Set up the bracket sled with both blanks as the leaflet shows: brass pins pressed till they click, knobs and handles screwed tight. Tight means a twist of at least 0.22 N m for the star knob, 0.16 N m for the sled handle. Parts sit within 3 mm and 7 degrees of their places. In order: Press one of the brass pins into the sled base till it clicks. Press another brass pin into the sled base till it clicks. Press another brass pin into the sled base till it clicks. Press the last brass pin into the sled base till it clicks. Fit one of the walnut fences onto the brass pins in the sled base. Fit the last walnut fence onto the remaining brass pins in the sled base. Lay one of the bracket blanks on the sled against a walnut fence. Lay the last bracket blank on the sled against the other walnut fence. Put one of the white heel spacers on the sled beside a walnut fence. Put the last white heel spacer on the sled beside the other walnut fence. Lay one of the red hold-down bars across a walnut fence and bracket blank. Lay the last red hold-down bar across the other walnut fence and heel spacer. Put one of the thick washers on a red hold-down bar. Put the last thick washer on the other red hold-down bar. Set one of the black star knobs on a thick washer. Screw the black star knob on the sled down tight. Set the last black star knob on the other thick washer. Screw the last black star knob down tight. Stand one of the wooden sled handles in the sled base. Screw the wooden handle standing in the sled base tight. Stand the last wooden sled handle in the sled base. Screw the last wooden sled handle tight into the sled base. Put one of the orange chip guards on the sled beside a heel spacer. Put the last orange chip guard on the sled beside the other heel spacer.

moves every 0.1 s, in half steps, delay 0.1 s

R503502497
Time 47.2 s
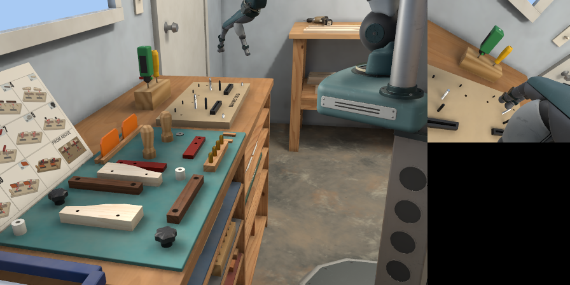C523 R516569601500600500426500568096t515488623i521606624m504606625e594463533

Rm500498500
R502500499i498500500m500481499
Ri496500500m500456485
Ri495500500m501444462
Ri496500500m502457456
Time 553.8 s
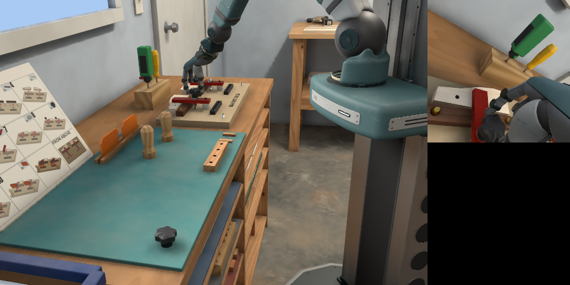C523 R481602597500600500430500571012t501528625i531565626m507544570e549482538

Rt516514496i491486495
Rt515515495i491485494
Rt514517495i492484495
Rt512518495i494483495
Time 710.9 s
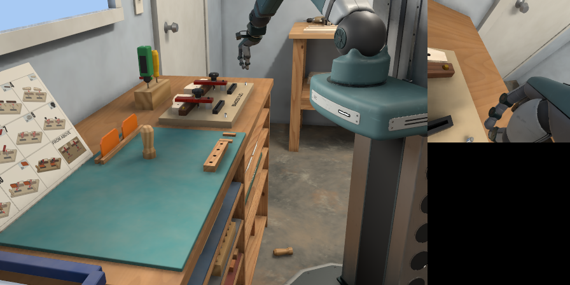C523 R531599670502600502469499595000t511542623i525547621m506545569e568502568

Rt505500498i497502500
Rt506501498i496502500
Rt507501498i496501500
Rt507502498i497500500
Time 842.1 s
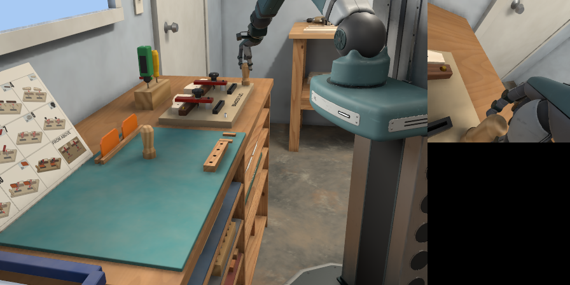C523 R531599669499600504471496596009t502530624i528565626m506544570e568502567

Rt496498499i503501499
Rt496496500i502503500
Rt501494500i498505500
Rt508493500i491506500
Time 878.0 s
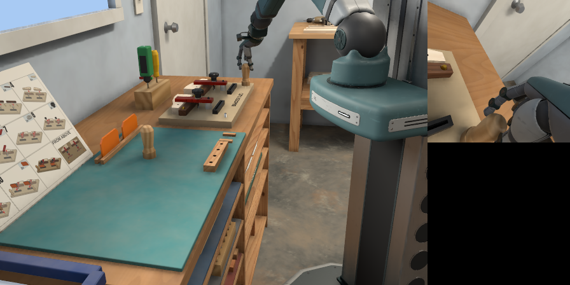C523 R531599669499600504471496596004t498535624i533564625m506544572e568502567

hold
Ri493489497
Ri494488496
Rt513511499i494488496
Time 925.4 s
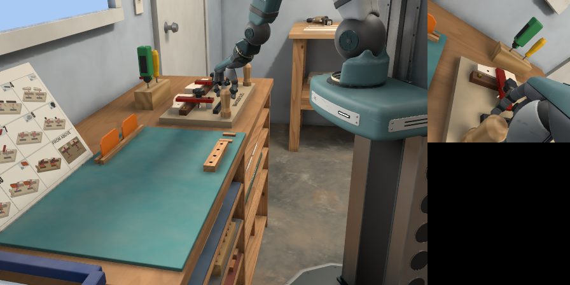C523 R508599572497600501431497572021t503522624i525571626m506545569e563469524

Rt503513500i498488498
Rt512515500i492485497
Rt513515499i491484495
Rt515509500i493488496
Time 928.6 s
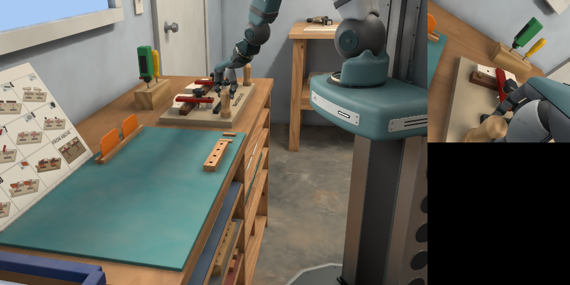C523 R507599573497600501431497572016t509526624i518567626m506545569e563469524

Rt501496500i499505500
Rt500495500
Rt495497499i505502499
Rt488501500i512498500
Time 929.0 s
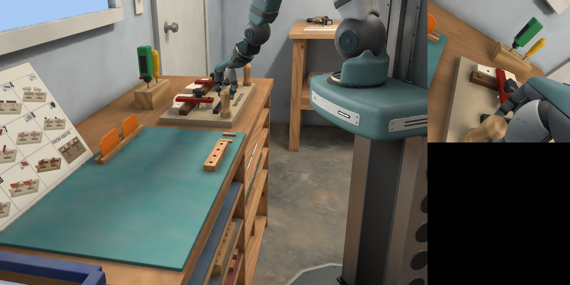C523 R508599572497600501431497572021t512522625i515572626m506545569e563469524

Rt483507500i517493500
R510502506t485510499i515491500
Rt494511499i506490499
Rt505514500i496487498
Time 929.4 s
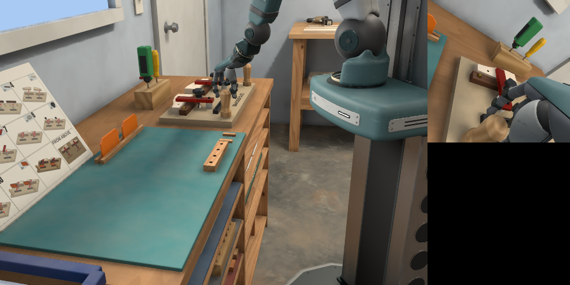C523 R508599572497600501431497572018t499524625i529569626m506545569e563469524

Rt512516499i491484496
Rt515510500i492487496
Ri492488496
hold
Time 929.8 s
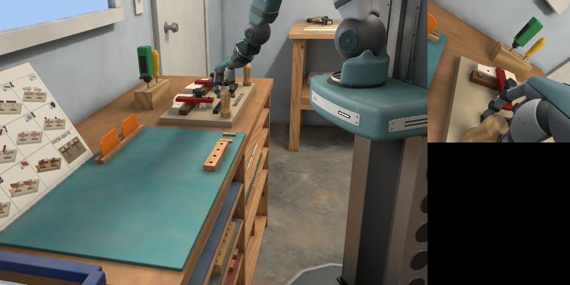C523 R508599572497600501431497572005t497533624i532561626m506545569e563469524

Rt512510498i492488495
Rt513512497i493488495
Rt513513497i492488495
Rt513514496
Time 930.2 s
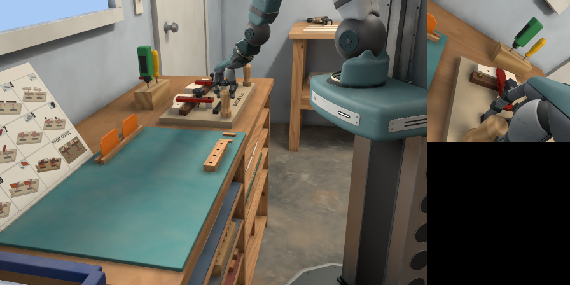C523 R507599572497600501431497572011t502529625i528563626m506545569e563469524

Rt512515496i493487495
hold
Rt500500499i497501499
Rt498498499i500503500
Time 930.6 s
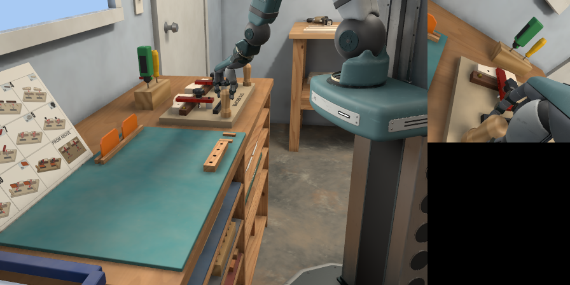C523 R507599572497600501431497572015t509526625i521567626m506545569e563469524

Rt496496499i501505500
Rt496498500i503502500
Rt492501500i507499500
Rt489505500i510495500
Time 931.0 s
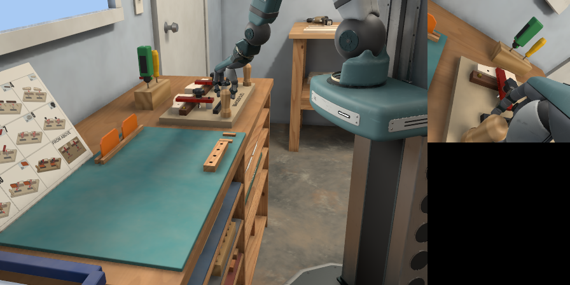C523 R508599572497600501431497572021t506522624i522572626m506545569e563469524

Rt489508499i511492500
Rt494509499i506492499
Rt503511500i499489498
Rt511514500i492486497
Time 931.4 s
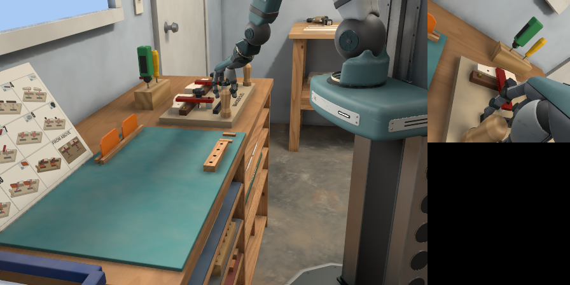C523 R508599572497600501431497572013t495527624i533566626m506545569e563469524

Rt513515499i490484495
Rt514509500i492488496
Ri493488496
Ri494488496
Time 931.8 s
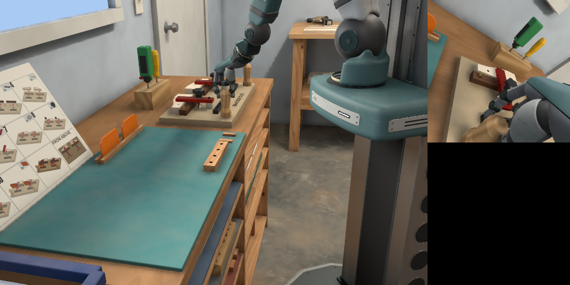C523 R508599572497600501431497572005t497533624i531561626m506545569e563469524

Ri494488496
hold
Rt512510499
hold
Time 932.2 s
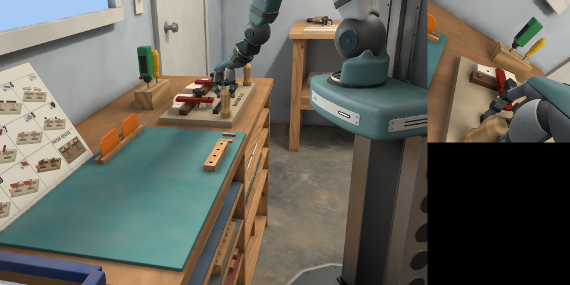C523 R508599572497600501431497572007t499531625i530562626m506545569e563469524

Rt512511499
Ri495488496
Rt507513499
Rt500505500i500496499
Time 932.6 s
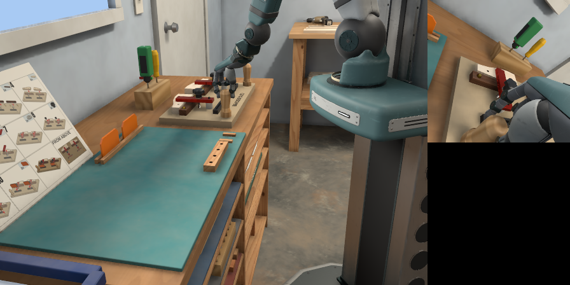C523 R507599573497600501431497572008t500530624i529562626m506545569e563469524

Rt495498500i504502500
Rt497497500i503504500
Rt502494499i497507499
Rt510492499i489508499
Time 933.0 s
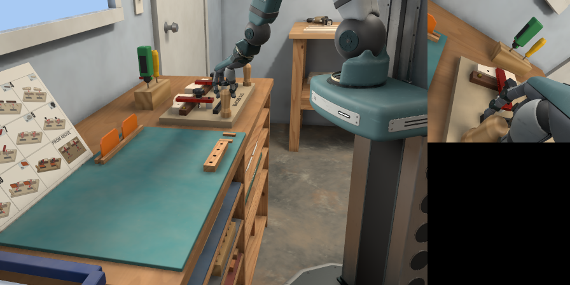C523 R508599572497600501431497572010t496529625i532564626m506545569e563469524

Rt515492500i485507500
Rt499500500i501499500
Rt500501501i502499501m500499502
Rt506499500i496501500m500499505
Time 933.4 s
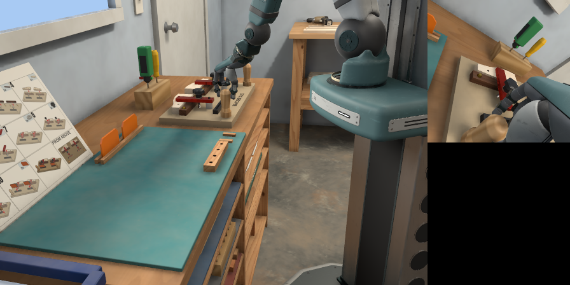C523 R508599572497600501431497572022t507522624i520572626m506545569e563469524

Rt512496500
hold
Ri496501499
Rt501507500i498494500
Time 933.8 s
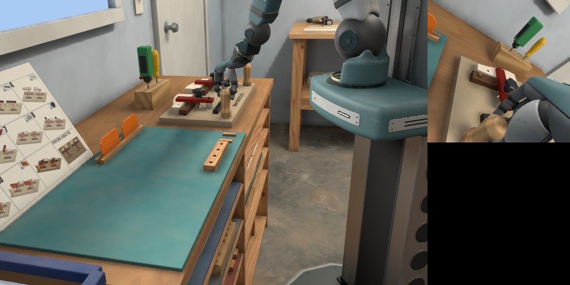C523 R508599572497600501431497572023t514521625i517573626m506544574e563469524

Rt501507500i499494500
hold
Rt500503499i500496499
Rt501509498i501490498m500500499
Rt501515496i502484496m500500497
Rt502517495i503482495
Rt501518495i502482495m500500497
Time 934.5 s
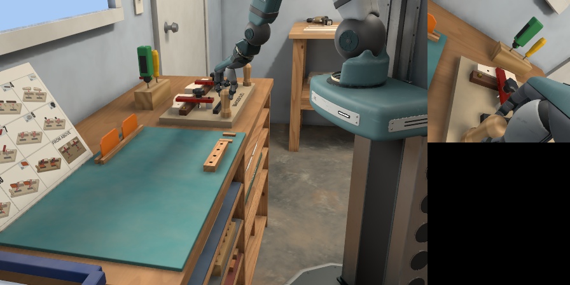C523 R508599572497600501431497572017t515525625i515569626m506544572e563469524

Rt502517496m500500497
Rm500500497
Rm500500497
hold
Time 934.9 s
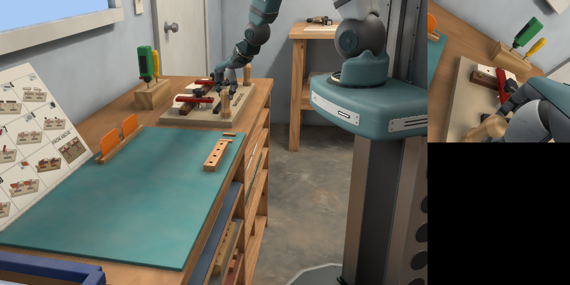C523 R508599572497600501431497572016t515525624i515569626m506544569e563469524

Rm500500497
hold
hold
Rm500501497
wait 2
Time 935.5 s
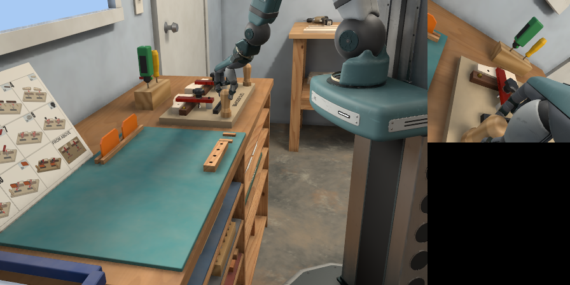C523 R508599572497600501431497572017t515525624i515569626m507544564e563469524

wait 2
Rt501512497i502489497m500500501
Rt500498500i500502500m500500502
Rt499495500i501505500m500500503
Rt493496500i506503500m500500503
Rt486501500i513499500
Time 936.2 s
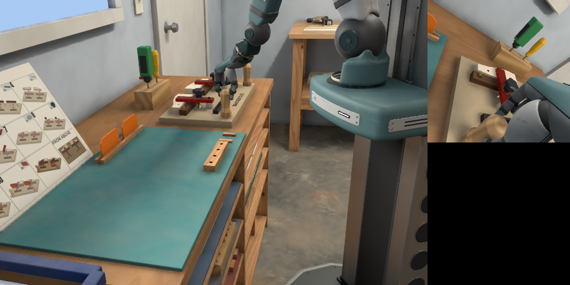C523 R508599572497600501431497572021t514522624i515572626m507545565e563469524

Rt482507500i517493500m500500502
Rt486510500i513491500
Rt496511500i505490499m500500502
Rt507515499i496486497
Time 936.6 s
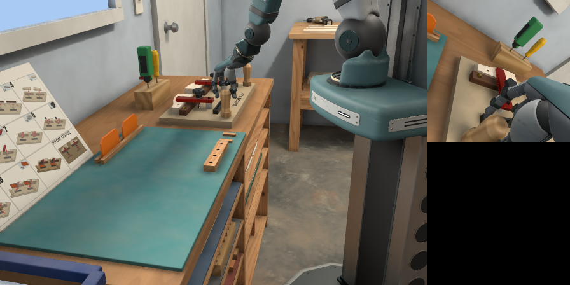C523 R508599572497600501431497572013t495527625i533566626m506545567e563469524

Rt513517499i491484496
Rt515511500i492487497
Ri492488496m500500501
Rt515510499
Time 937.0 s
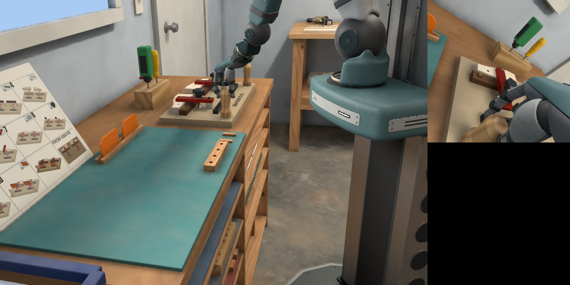C523 R508599572497600501431497572007t499532625i530562626m506545569e563469524

Rt515511498i492488495
Rt516513497i492488495
Rt516514496i492487495
Rt515515495i493486495
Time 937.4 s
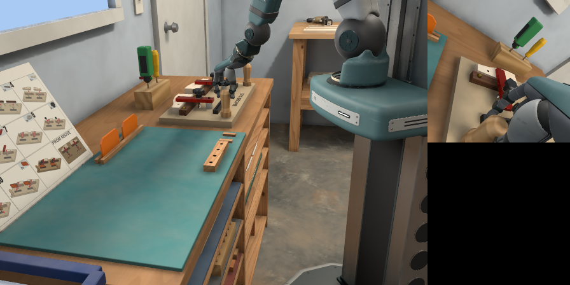C523 R507599572497600501431497572012t504528625i525566626m506545569e563469524

Rt514516495i494485495
hold
Rt505499500i496501500
Rt502497500i498504500
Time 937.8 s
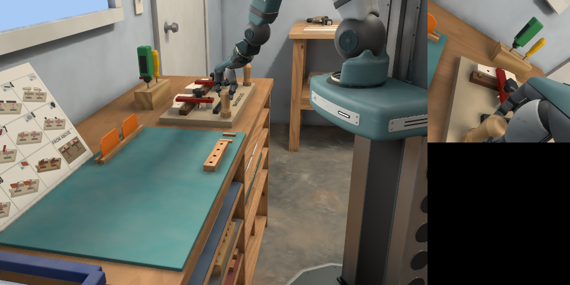C523 R508599572497600501431497572016t514525625i516568626m506545569e563469524

Rt501495500i499505500
Rt496497499i504503499
Rt489500500i511500500
Rt483505500i516495500
